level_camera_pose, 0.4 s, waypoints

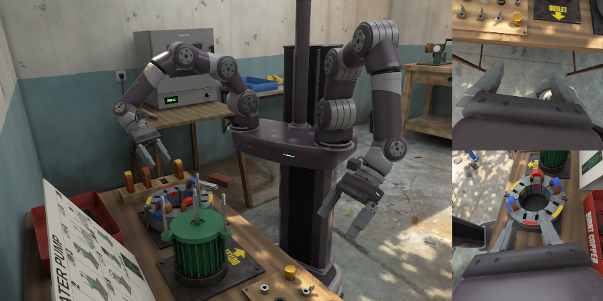R -231 381 957, 55 65 -52, -69 0 -73, 49. L 255 456 690, -60 75 -27, -40 2 92, 94. Base. Camera 532, -2 35 94, 100 5 0
R442595489555565448431500427049 L564614423440575473460502592094 B500500500

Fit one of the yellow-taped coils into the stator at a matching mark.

R415598499540564434415499447049
